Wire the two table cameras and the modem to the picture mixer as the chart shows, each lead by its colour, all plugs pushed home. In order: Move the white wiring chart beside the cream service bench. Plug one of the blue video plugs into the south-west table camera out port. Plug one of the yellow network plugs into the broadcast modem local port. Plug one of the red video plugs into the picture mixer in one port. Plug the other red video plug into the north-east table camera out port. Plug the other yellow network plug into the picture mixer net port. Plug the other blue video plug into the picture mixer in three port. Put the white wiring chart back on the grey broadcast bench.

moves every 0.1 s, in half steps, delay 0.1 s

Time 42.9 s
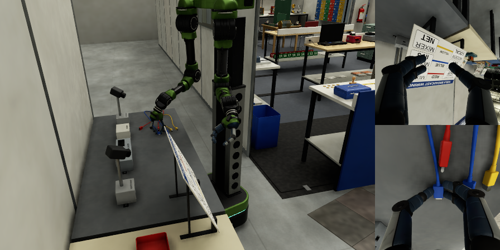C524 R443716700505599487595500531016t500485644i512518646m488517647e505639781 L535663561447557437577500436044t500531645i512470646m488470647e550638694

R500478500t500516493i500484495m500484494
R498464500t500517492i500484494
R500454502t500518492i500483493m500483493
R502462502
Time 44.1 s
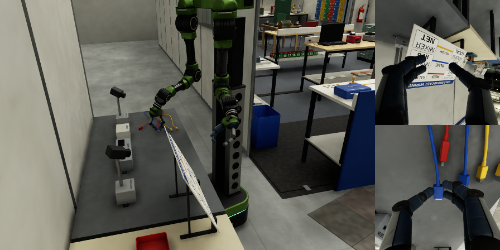C524 R440708700503599486596501530015t500485644i512517647m488517647e506639782 L535663561447557437577500436044t500531645i512470646m488470647e550638693

R395474524502518506500
R391474533502520506500
R401478546502522506500
R415482564502524506500
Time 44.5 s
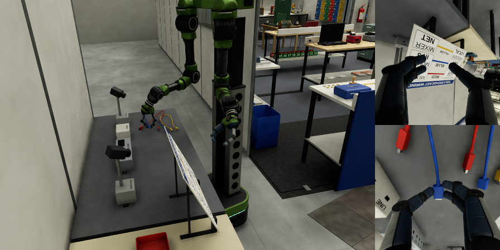C524 R423704705500599487598503519015t500486644i512517646m488517647e502640775 L535663561447557437577500436044t500531645i512470646m488470647e550638694

R432488586500524504500
R446492601500526502500
R457498613500526502500
R461500617500528502500
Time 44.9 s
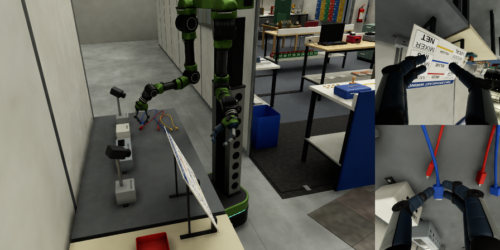C524 R412703719497599487600504505015t500486644i512517646m488517647e504640775 L535663561447557437577500436044t500531645i512470646m488470647e550638694

R461500619500528502500
R461500619500528502500
R461500619500526500500
R463500617500528500500
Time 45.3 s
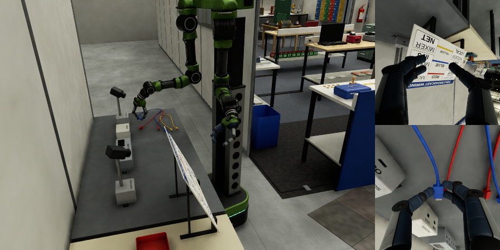C524 R405703739494599487599504489015t500486644i512517646m488517647e507639774 L535663561447557437577500436044t500531645i512470646m488470647e550638694

R463500615500528500500
R466502603502530502500
R472502583502534502500
R479504557502538500500
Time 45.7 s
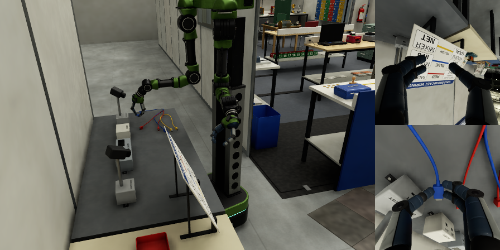C524 R400703754492599487597504475015t500486644i512517646m488517647e506639772 L535663561447557437577500436044t500531645i512470646m488470647e550638693

R487504526502544500500
R490504506502548500500
R494504492502550500500t500522489i500477490
R496506488502550500500
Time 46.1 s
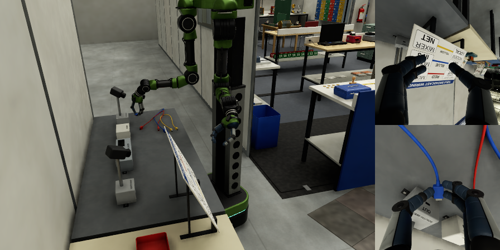C524 R397704759490599490586504449015t500485644i512517646m488517647e502640772 L535663561447557437577500436044t500531645i512470646m488470647e550638693

R496506486502550500500
R496506486502550500500
R496506486502550500500
R496506486500550498500
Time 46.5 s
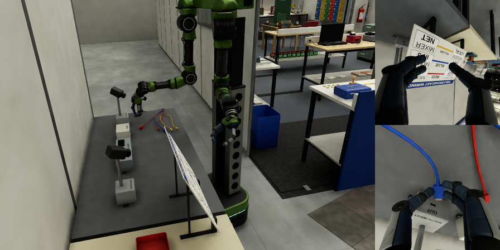C524 R396706756487599495568505427015t500485644i512517646m488517647e497640771 L535663561448557437577500436044t500531645i512470646m488470647e550638694

R496506486500550498500
R496506484500550498500
R496506486502550498500
R498504486502546500500
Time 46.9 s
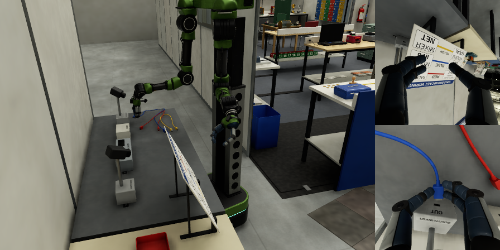C524 R395707754487599498545504411015t500485644i512517646m488517647e491640768 L535663561448557437577500436044t500531645i512470646m488470647e550638694

R498504490502538500500
R500502492500528500500
hold
hold
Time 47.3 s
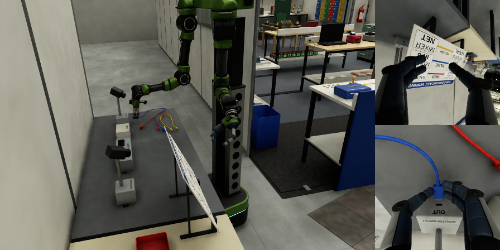C524 R395708752487599501528505404015t500485644i512517646m488517647e486639766 L535663561448557437577500436044t500531645i512470646m488470647e550638694

hold
hold
hold
hold
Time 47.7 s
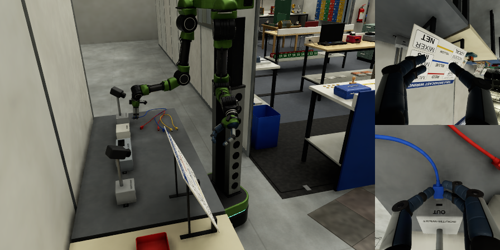C524 R395708752487599501527505404015t500485644i512517646m488517647e486639766 L535663561448557437577500436044t500531645i512470646m488470647e550638694

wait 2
R496500500
R490500500498500498500
R486500498
R484500498
R486500498498500500500
